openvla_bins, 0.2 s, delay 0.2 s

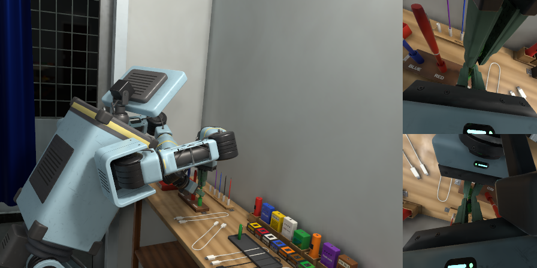R 2 224 1605, -9 97 21, -88 -18 45, 9. L -2 273 1616, 60 50 63, 61 23 -76, 9. Base. Camera 678, 9 -97 -21

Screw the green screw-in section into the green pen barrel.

128 128 128 122 193 142 0 128 128 128 128 128 128 0 128 128 128
